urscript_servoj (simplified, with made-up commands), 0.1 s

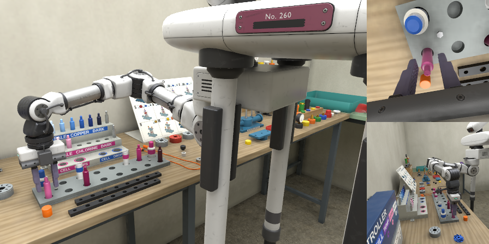R joints 7 104 -92 107 -76 84 -74, 567 355 906, -1 0 -100, -12 -99 0, 34. Torso joints 587. Base. Camera -190 576 1292, 67 -69 -28, -72 -69 0
servoj([0.1159, 1.8199, -1.5982, 1.8604, -1.3343, 1.4718, -1.2925])
rq_move(177)
set_torso([0.587])
set_base([0.000, 0.000, 0.0000])

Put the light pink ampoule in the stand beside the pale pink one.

rq_move(218)
set_base([0.000, 0.000, -0.0001])
